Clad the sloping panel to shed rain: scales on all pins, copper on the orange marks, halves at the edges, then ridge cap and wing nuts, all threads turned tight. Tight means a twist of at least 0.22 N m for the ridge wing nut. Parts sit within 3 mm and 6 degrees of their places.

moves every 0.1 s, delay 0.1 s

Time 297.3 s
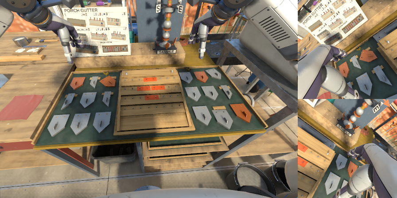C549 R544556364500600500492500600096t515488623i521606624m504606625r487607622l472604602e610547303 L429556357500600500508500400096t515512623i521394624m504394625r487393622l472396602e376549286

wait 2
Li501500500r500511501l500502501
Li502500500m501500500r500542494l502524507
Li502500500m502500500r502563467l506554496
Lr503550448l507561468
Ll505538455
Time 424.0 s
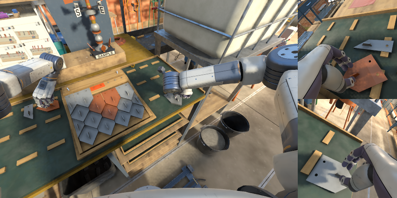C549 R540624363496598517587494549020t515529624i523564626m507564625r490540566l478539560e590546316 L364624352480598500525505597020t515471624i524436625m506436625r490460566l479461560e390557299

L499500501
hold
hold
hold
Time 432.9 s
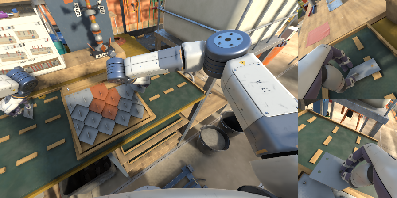C549 R481604365489594532585493551000t515539624i524552626m506552625r490542556l478542551e543541323 L341624338484598514585506553020t515471624i524435625m506436625r490460566l479461560e365547268

R446493501505499502500e456526493
R447495501504499502500e455530491
R450497503504499502500e456522487
R463508503504500502500e465517487
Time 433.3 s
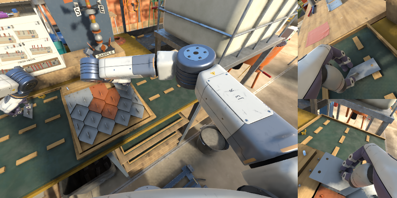C549 R462602366486592536585492552000t515539624i524552626m506552625r490542556l478542551e530549321 L341623338484598515585506553020t515471624i524435625m506436625r490460566l479461560e365548268

R477518502
R491514502
R498507502501499501500
hold
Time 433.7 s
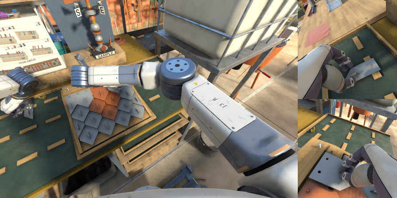C549 R453607367485591539585492552000t515539624i524552626m506552625r490542556l478542551e518555317 L341624338484598515585506553020t515471624i524435625m506436625r490460566l479461560e365547268

hold
R500499499
hold
L500501500
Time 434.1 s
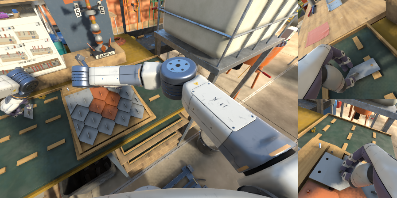C549 R453607367484591539585492552000t515539624i524552626m506552625r490542556l478542551e519555317 L341624338484598515585506553020t515471624i524435625m506436625r490460566l479461560e365547268

R500502501500501499500 L499504501
R499505501499501497500 L498508501499500500500
R498507501 L498508501
R499507501 L499508500
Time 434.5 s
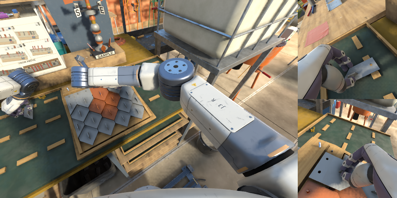C549 R453608368487591538585491552000t515539624i524552626m506552625r490542556l478542551e517556316 L340626339484598514585506553020t515471624i524435625m506436625r490460566l479461560e365548269

R500507501 L500506500
R500507500t501515495i498491496r500501499e500510499 L501505500
R500505500 L501503500
hold
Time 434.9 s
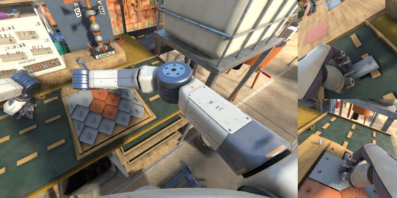C549 R453611368487592538585490552000t515539624i524552625m506552625r490542556l478542551e516558316 L340628339484598514585506553020t515471624i524435625m506436625r490460566l479461560e366549270

hold
hold
R500500500
hold
hold
L501500500
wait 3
Rt500508497i499496498m500497498 L500502500500500499500t500495500i500504500m500504500
Rt500499500i500499500m500499500 L500503500
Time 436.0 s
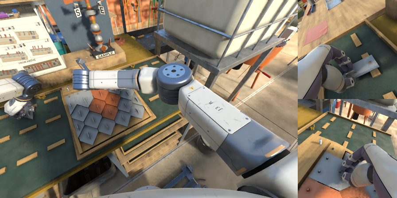C549 R453611368487592538585490552000t515539624i524552625m506552625r490543556l478542551e516559316 L340628339484598514585506553020t515471624i524436625m506436625r490460566l479461560e366549270

Rt500498500i500502500m500502500 Li500504500m500504500
R500499500t500496500i500504500m500504500 Lt500496500i500504500m500504500
R500492500t500491500i501511500m500511500r500499502l500499501 Lt500496500i500504500m500504500
R502483501t500491500i500511500r500498506l501497503 Lt500496500i500504500m500504500
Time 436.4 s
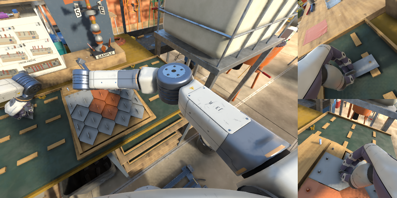C549 R453611368487592538585490552005t515535624i524555625m506555625r490543556l478542551e516559316 L340629339485598514585506553009t515465624i524441625m506441625r490460566l479461560e366550270

R516478505499496498500t500495500i500507500r500499504l501498505 Lt500496500i500505500m500504500
R533479510497491497500t500499500 Lt500496500i500505500m500504500
R547486514496487496500t500501500r500499505l500500502 Lt499496500i500505500m500504501
R553493516496485496500r500499505l500500502 L501501501t499500500i500501500m500504501
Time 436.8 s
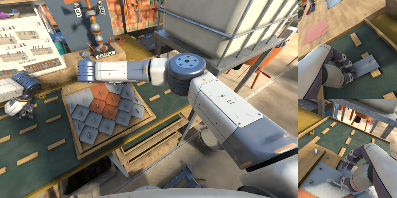C549 R462603371487593535581489558020t515529624i524564625m506564625r490541561l479539555e525554320 L341629339485598514585505553001t515462625i524446626m506446625r490460566l479461560e366549271

R555497516495484495500 Lt500493497i499503498m500502498l500500499
R555498516495484494500r500500502l501500502 Lt501486494i498506497m499504496r500500497l500500497
R554497516495484494500e564492501 Lt502481493i498508497m499506496l501500497
R554498515495484495500l500500502 L500499500t502483494r500500497
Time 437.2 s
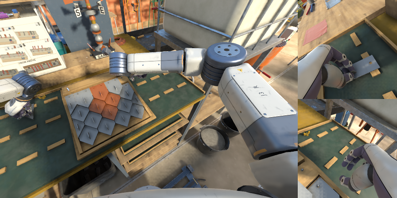C549 R483601376487596526565488575020t515529624i524564625m506564625r490540566l479539558e550549324 L340629339485598514585506553000t515460624i524447625m506446624r490460564l478461558e366549270

R555497516495484495500 L500490500m500507497r500500497l501499498
R555497516496484495500l500500501 L502479501l501500498
R554497515496484495500 L514470504r500500497l500500498
R554497515495484495500 L529467508501500501500r500500497l500500498
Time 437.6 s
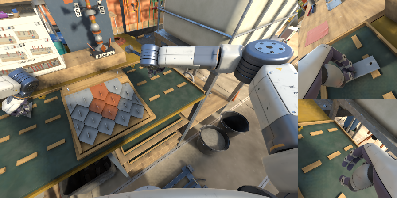C549 R505600382489598517545490588020t515529624i524564625m506564625r490540566l478539559e574546322 L341623339485598514585506553000t515460624i524447625m506446625r491460561l479460555e366548269

R555497516495484495500 L542470512
R555498516496484495500 L548475515501500501500r499499497l500499498
R554498516496484495500 L550478516502499501500
R554497515496484495500 L550479515502499501500
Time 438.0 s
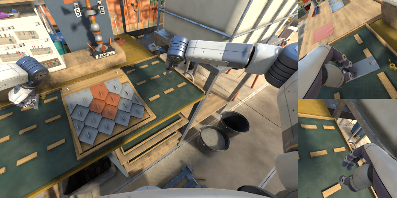C549 R527599388493599509524493597020t515529624i524564625m506564625r490540566l478539559e593544314 L358612344484597516585506553000t515460624i524447625m506446625r490460558l479460553e367544272

R554497515495484495500 L550478515501500501500r500499499l500499499e518488525
R551499514496485495500 L550478514501500501500e520486525
R540509512497488496500 L551480515501500502500e522487525
R527518508498492497500 L552482516502500501500t503484494r500498499e527484528
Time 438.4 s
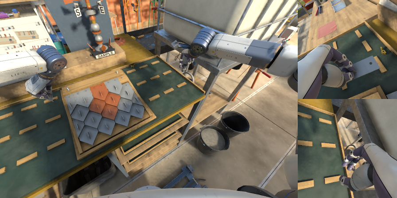C549 R548599394498600502503498600020t515529624i524564625m506564625r490540566l478539559e604544307 L378603350482597518584506554000t515460624i524447625m506446625r490459557l478458551e374539282

R513516504 L553487517502500501500e531483529
R504507501500498500500 L552492516501500501500e536481529
R500501500500499500500 L553497515501500501500e538488529
L554500515502500501500e542490529
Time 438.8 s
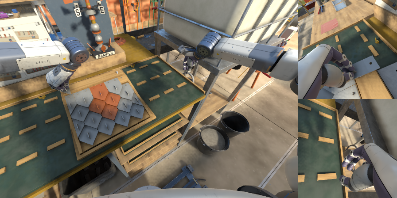C549 R554604395500600500497500600020t515529624i524564625m506564625r490540566l478539559e607546305 L399599356480596520584507554000t515460624i524447625m506446625r490457556l478458551e387533293

L554502516502500501500e544492527
R500500500 L554502517501500501500
L555502516501500501500
L555502515502500501500e548503521
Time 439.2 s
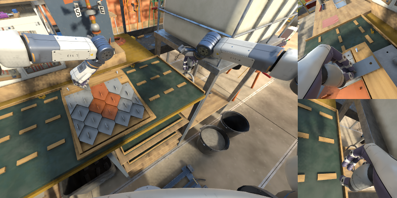C549 R554603395500600500497500600020t515529624i524564625m506564625r490540566l478539559e607546306 L421599363478595522584507554000t515460624i524447625m506446625r490457556l478458551e404530304

L554502515502500501500e553499518
L555502516502500501500
L555502516502501501500
L555503516502501502500
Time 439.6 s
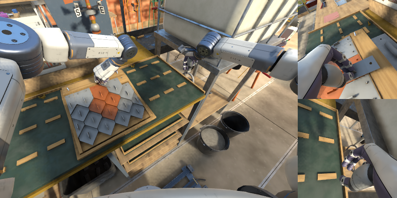C549 R554603395500600500497500600020t515529624i524564625m506564625r490540566l478539559e607546306 L443600369476594524583507555000t515460624i524447625m506446625r490457556l478458551e425531312

L554503517e555525508
L551504516502500501500e551534505
L537513512e539538503
L520521508e525534501
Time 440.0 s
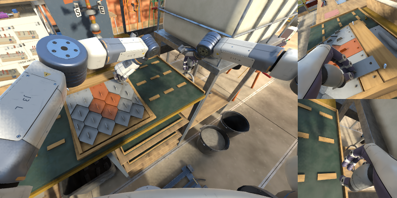C549 R553603395500600500497500600020t515529624i524564625m506564625r490540566l478539559e607546306 L465601375475593526584508554000t515460624i524447625m506446625r490457556l478458551e446541315

L507517505
L501507502
L499501500501500501500
hold
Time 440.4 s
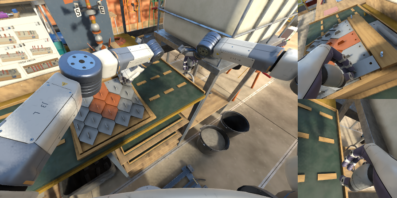C549 R554604395500600500497500600020t515529624i524564625m506564625r490540566l478539559e607546306 L468607377474593526583508555000t515460624i524447625m506446625r490457556l478458551e454550315

hold
L499503499500499498500
L498505498501498497500
Re500500500 L498507499501498497500e493508501
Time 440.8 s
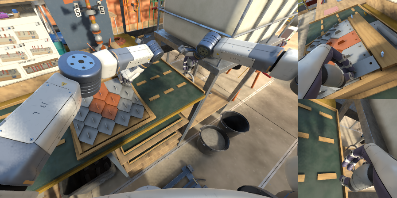C549 R553604395500600500497500600020t515529624i524564625m506564625r490540566l478539559e607546305 L467608377475593526583507555000t515460624i524447625m506446625r490457556l478458551e453550315

L499507500e497510501
L499508501
L500508501
hold
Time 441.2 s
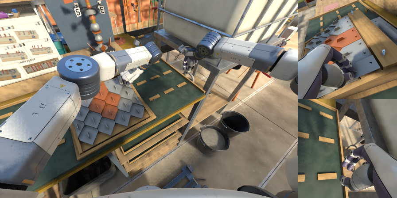C549 R554603395500600500497500600020t515529624i524564625m506564625r490540566l478539559e607546306 L467610377476593527582505556000t515460624i524447625m507446625r490457556l478458551e451553315

hold
hold
L500495500
L500489499
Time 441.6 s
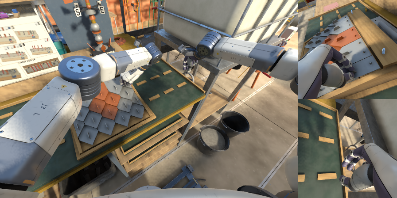C549 R554603395500600500497500600020t515529624i524564625m506564625r490540566l478539559e607546306 L467611377476593527582505556000t515460624i524447625m507446625r490457556l478458551e452554315

L500484499
Re500500501 L500485498e500486500
L501493499e500491499
L501502500e501501500
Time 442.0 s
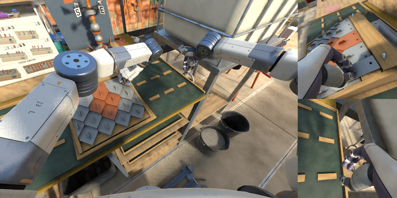C549 R554604395500600500497500600020t515529624i524564625m506564625r490540566l478539559e607547306 L467606376476593527582505556000t516460624i524447625m507446625r490457556l478458551e451550315

Le500506500
hold
hold
L500500499
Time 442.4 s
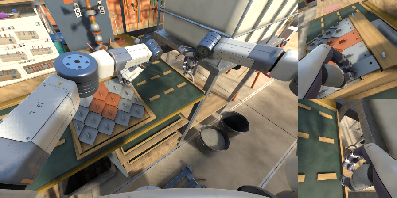C549 R554604395500600500497500600020t515529624i524564625m506564625r490540566l478539559e607547305 L468607376476593527582505556000t516460624i524447625m507446625r490457556l478458551e451551315

hold
L500502500499500500500
L499504501
L500507501499500499500
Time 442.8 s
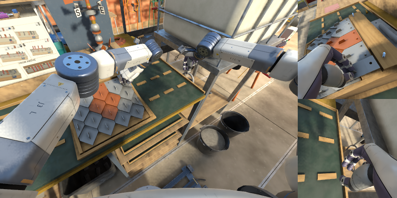C549 R554604395500600500497500600020t515529624i524564625m506564625r490540566l478539559e607547306 L467608376476594526582505556000t516460624i524447625m507446625r490457556l478458551e451551315

L500507501
L500507500
L499507501e500510500
L499507501t503485494i497509496m499508495e500509500
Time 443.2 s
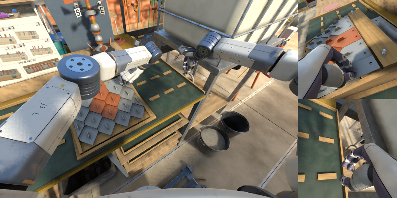C549 R554604395500600500497500600020t515529624i524564625m506564625r490540566l478539559e607547306 L467611377477594526582505556000t515460624i524447625m507446625r490457556l478458551e452553315

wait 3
Lt503488496i499506498m499505498
Lt501496499i500502499m500502499
Lt500501500i500499500m500499500
Lt500503500i500497500m500497500
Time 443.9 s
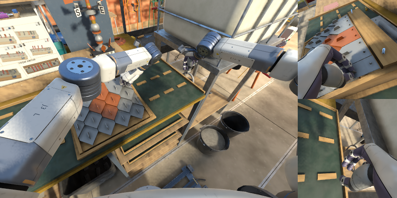C549 R554603395500600500497500600020t515529624i524564625m506564625r490540566l478539559e607547306 L467611377477594526582505556000t515461624i523447625m506446624r490457556l478458551e452554315

Lt500505500i500495500m500495500
L500501500t500518500i500482500m500482501r500502504l500501501
Lt500520499i500484500m500481500r500501504l501502505
Lt500520499i500489500m500481500r500502507l500501504
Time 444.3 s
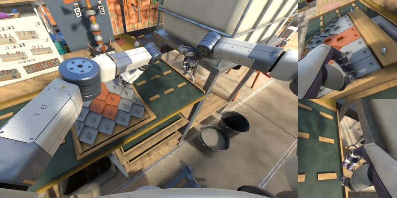C549 R554604395500600500497500600020t515529624i524564625m506564625r490540566l478539559e607547306 L467611377477594526582505556021t515471624i523435625m506435624r490458558l478459552e452554315

Lt500505500m500493500r500500504l500501503
Lt500498501m500502501r500500503l500500502
Lt500495501m500506501r500500502
Ll500500502
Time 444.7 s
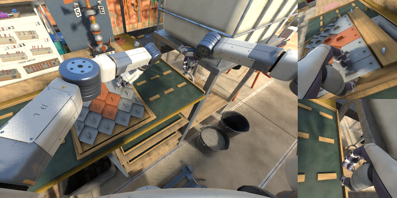C549 R554604395500600500497500600020t515529624i524564625m506564625r490540566l478539559e607547306 L467612377477594526582505556038t515480624i523429625m506425625r490459563l478460556e452555315

Lr500500502
Lr500500502l500500502
L500499500r500501501l501500501
L500491500r500501501l501500501
Re500501500 L498482500499502500500e496484501
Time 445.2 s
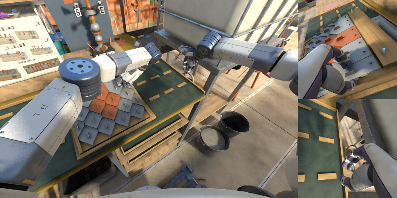C549 R554604395500600500497500600020t515529624i524564625m506564625r490540566l478539559e607547306 L467611377477594526582505556034t515478624i523429625m506429625r490460566l479460559e452554315

L489478501496510500500e482477502
L479478502493520501500e466474501
L472485502492526501500e459472500
L470492502491528501500e459471496
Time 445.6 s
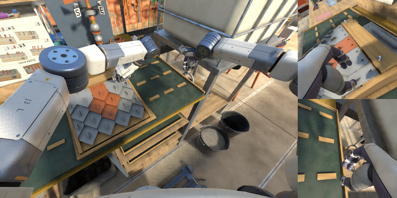C549 R553604395500600500497500600020t515529624i524564625m506564625r490540566l478539559e607547306 L462603377481595524591509540034t515478624i523429625m506429625r490460566l479460559e444547316

L470496502490528501500
L471496503490528501500
L471497503491528501500
L471496503491528501500
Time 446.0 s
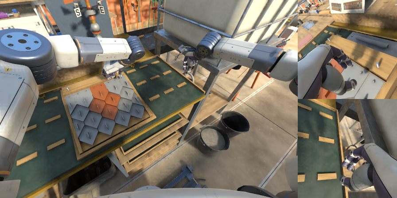C549 R554604395500600500497500600020t515529624i524564625m506564625r490540566l478539559e607547306 L450601378487598517599513500034t515478624i523429625m506429625r490460566l479460559e428537314

L470497503491528501500
L471496503491528500500e460493485
L471496503491527500500e461497484
L471497503491528501500
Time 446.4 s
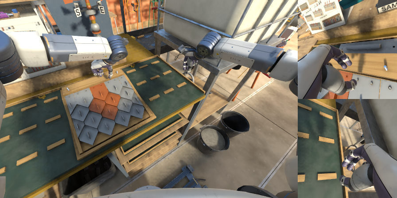C549 R554603395500600500497500600020t515529624i524564625m506564625r490540566l478539559e607547306 L439600379492599508591511461034t515478624i523429625m506429625r490460566l479460559e412532308

L471497504491528501500
L472496504491528501500
L472496503491528501500
L473497502491527501500
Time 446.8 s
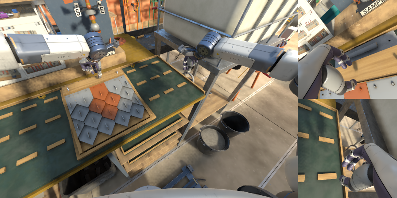C549 R554603395500600500497500600020t515529624i524564625m506564625r490540566l478539559e607547305 L427598380492600499570505428034t515478624i523429625m506429625r490460566l479460559e398531301

L482498501494518501500
L493499501
hold
hold
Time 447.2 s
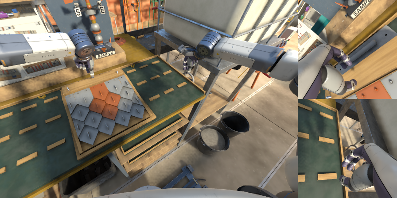C549 R554603395500600500497500600020t515529624i524564625m506564625r490540566l478539559e607547306 L421598380490599494553500415034t515478624i523429625m506429625r490460566l479460559e391531296

hold
hold
hold
hold
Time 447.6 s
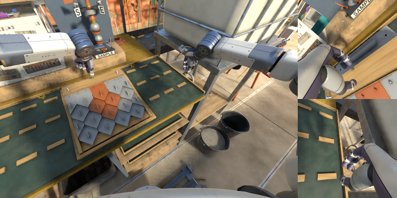C549 R554603395500600500497500600020t515529624i524564625m506564625r490540566l478539559e607547306 L421598380490599494553500415034t515478624i523429625m506429625r490460566l479460559e391531296

L490506517
L479513533
L473520542
L474525541
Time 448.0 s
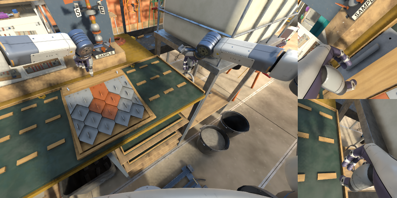C549 R553603395500600500497500600020t515529624i524564625m506564625r490540566l478539559e607547306 L416601389490599493553500415034t515478624i523429625m506429625r490460566l479460559e393534299

L478531536501500499500
L482536529
L488537519
L493533511
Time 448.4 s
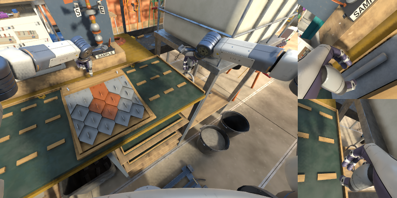C549 R554603395500600500497500600020t515529624i524564625m506564625r490540566l478539559e607547306 L408614402491599493553499415034t515478624i523429625m506429625r490460566l479460559e401544305

L497520505
hold
hold
hold
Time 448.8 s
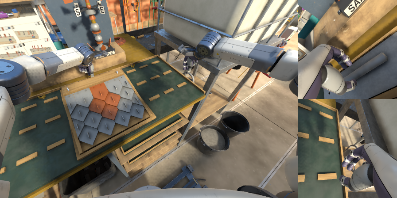C549 R554603395500600500497500600020t515529624i524564625m506564625r490540566l478539559e607547305 L407621404491599494553500415034t515478624i523429625m506429625r490460566l479460559e404551307

L500509500
L501518501500499501500
L501520501
L501515501
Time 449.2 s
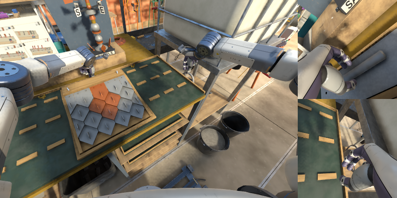C549 R554603395500600500497500600020t515529624i524564625m506564625r490540566l478539559e607547306 L407625404490599494554500416034t515478624i523429625m506429625r490460566l479460559e405552308

L500508500
hold
L500500500
hold
hold
